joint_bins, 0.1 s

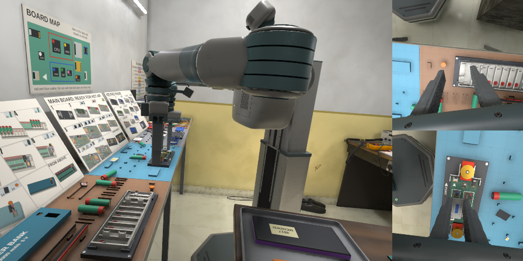R joints 89 23 -100 123 -97 82 26, 452 -41 61, 0 -1 -100, 97 -26 0, 20. L joints 91 56 -90 123 -90 90 -114, 505 283 131, 0 0 -100, 1 100 0, 50. Torso joints 721. Base. Camera 533 894 352, -22 -95 -21, -97 21 7

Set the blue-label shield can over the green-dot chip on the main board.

127 128 127 128 126 127 128 0 128 128 128 128 128 128 128 100 128 128 128 128
